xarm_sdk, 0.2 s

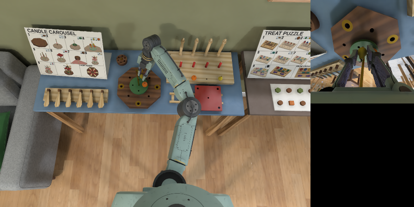R 823 144 106, -22 23 -95, -51 -86 -9, 25. Base. Camera 251 55 1236, 33 1 -94, 2 -100 0
arm.set_servo_cartesian([823.2, 144.2, 106.1, -174.7, 17.7, -29.2])
arm.set_gripper_position(176)
base.move(0.0, 0.0, 0.0)

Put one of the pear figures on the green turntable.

arm.set_servo_cartesian([821.8, 161.2, 104.1, -174.7, 17.7, -28.7])
arm.set_gripper_position(123)
